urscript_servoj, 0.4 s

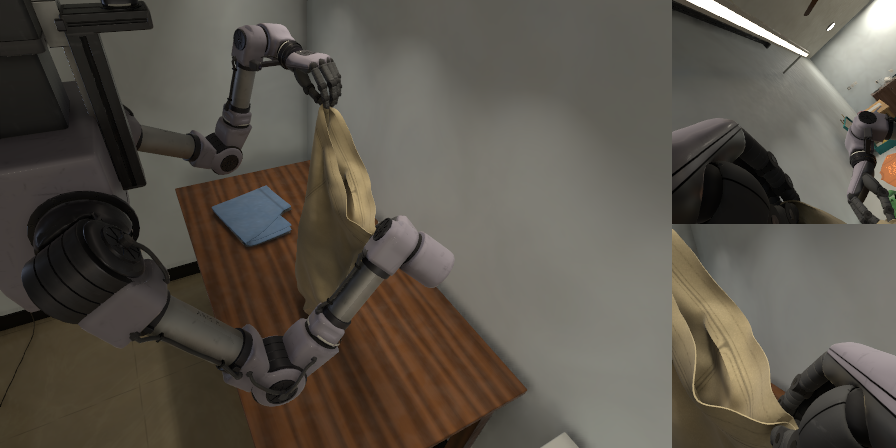R joints 31 11 108 68 -98 16, 531 -123 444, -30 64 -71, 85 52 11, 0, tips 16 48 120, 22 61 126, 5 58 125, -11 53 122, -29 54 109. L joints 50 18 117 86 -92 -13, 520 117 661, 21 -59 -78, -21 75 -63, 0, tips 16 -47 121, 21 -57 125, 5 -57 125, -11 -51 122, -29 -53 109. Torso joints 593. Base. Camera 149 -645 1015, 37 67 -64, 89 -45 4
servoj([0.5411, 0.1957, 1.8843, 1.1863, -1.7148, 0.2756]) # right
rq_move(255) # right
set_thumb([0.016, 0.048, 0.120]) # right
set_index([0.022, 0.061, 0.126]) # right
set_middle([0.005, 0.058, 0.125]) # right
set_ring([-0.011, 0.053, 0.122]) # right
set_little([-0.029, 0.054, 0.109]) # right
servoj([0.8768, 0.3084, 2.0382, 1.4949, -1.6097, -0.2212]) # left
rq_move(255) # left
set_thumb([0.016, -0.047, 0.121]) # left
set_index([0.021, -0.057, 0.125]) # left
set_middle([0.005, -0.057, 0.125]) # left
set_ring([-0.011, -0.051, 0.122]) # left
set_little([-0.029, -0.053, 0.109]) # left
set_torso([0.593])
set_base([0.000, 0.000, 0.0000])

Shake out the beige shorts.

servoj([0.5950, 0.1782, 1.9232, 1.0528, -1.7333, 0.2472]) # right
set_thumb([0.019, 0.068, 0.110]) # right
set_index([0.020, 0.041, 0.118]) # right
set_middle([0.005, 0.048, 0.121]) # right
set_little([-0.030, 0.054, 0.109]) # right
servoj([0.8664, 0.2762, 2.0599, 1.3094, -1.6375, -0.1600]) # left
set_thumb([0.019, -0.069, 0.109]) # left
set_index([0.020, -0.040, 0.117]) # left
set_middle([0.005, -0.048, 0.121]) # left
set_little([-0.029, -0.052, 0.109]) # left
